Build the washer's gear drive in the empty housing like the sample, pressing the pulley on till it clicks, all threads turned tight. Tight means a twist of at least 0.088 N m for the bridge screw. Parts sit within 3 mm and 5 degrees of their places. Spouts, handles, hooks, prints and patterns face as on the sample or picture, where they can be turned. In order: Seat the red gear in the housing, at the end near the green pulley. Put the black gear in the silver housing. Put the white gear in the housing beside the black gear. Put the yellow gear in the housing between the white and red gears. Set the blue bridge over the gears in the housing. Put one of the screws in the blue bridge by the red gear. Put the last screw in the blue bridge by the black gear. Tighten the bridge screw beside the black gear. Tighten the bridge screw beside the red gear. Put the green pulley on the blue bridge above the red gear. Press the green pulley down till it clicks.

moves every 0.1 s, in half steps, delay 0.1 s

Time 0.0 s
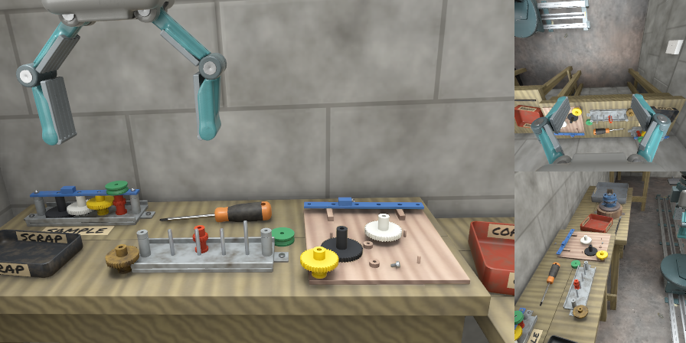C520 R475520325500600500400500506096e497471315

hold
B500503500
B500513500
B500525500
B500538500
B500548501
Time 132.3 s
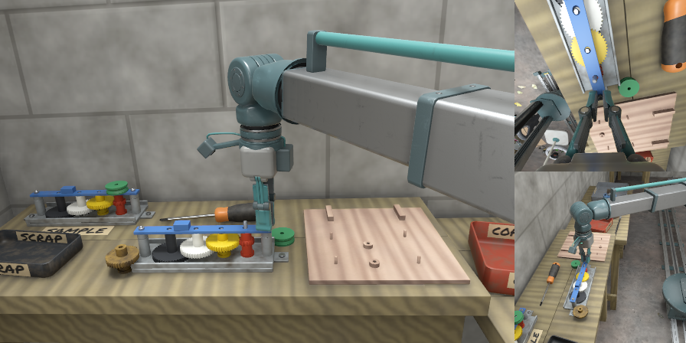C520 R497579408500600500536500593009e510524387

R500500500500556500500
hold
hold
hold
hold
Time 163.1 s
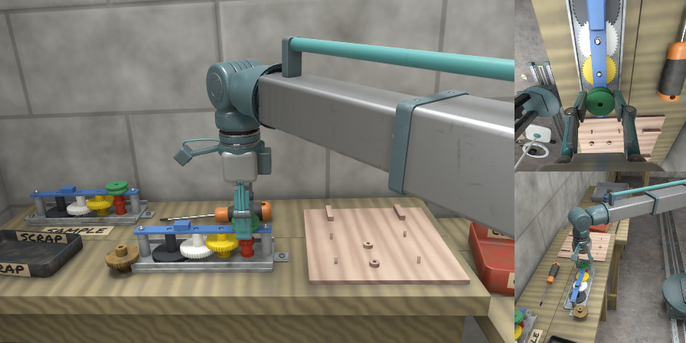C520 R489581409499600500506500600043e503526388

R501486498
R501474498
R500466500
R502460501
R501466498
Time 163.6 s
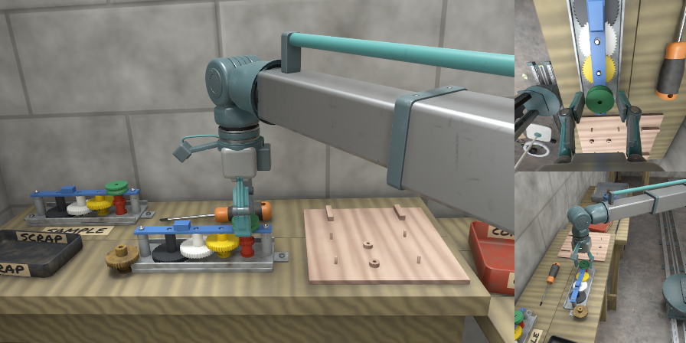C520 R488579409500600500506500600053e503523388

hold
R500492500
hold
hold
hold
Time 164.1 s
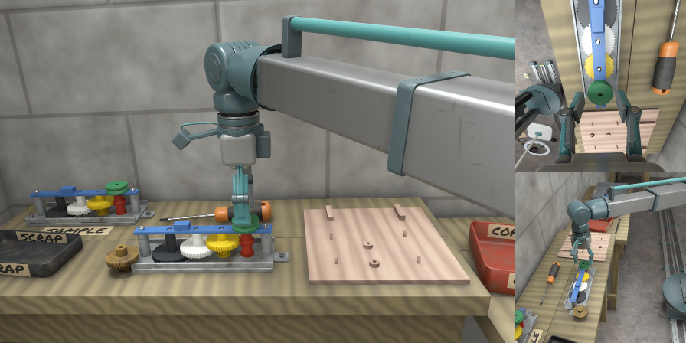C520 R489574409500600500506500600053e503519388

R500500500500500500463
hold
hold
hold
hold
hold
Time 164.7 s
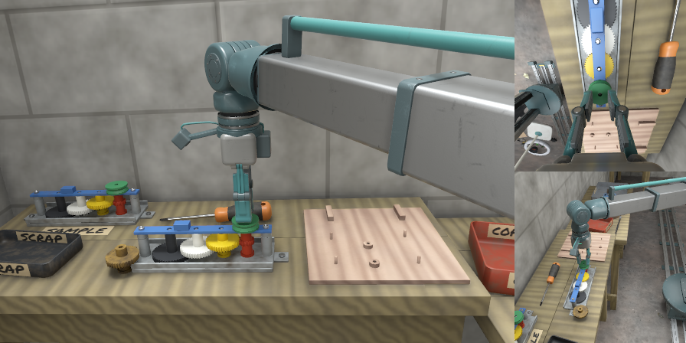C520 R489574409500600500506500600019e503519388

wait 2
R500504500
R500508500
R500512500
R500512500
R500514500
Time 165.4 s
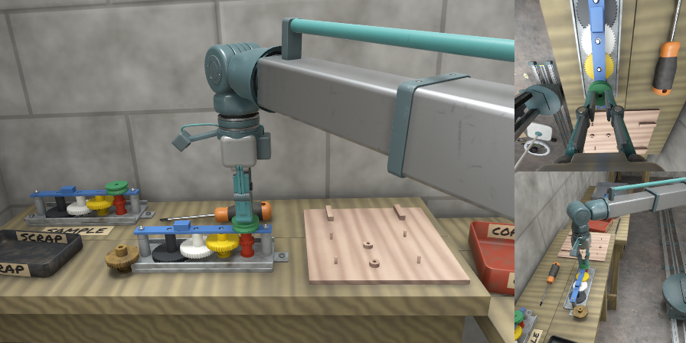C520 R489575409500600500506500600016e503520388

R500516500
R500522500
R500526500
R500530500
R500536500
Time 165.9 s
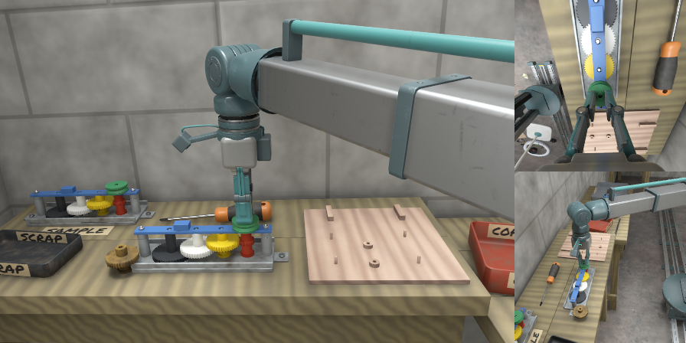C520 R489575409499600500506500600016e503521388

R500540500
R500544500
R500546500
hold
hold
